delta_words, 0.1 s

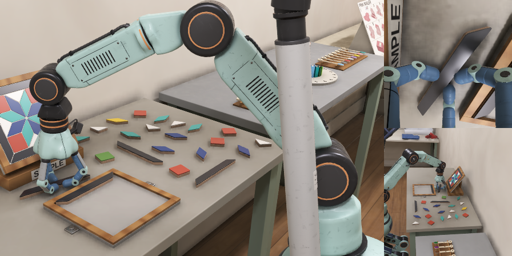R -278 596 974, -1 100 0, 64 0 -77, 20, tips 0 -22 132, 14 10 130, -13 9 131. Base. Camera 597, 2 40 91, 100 -5 0

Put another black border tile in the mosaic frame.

R up 4 close 15t500505498i498497500m503496498
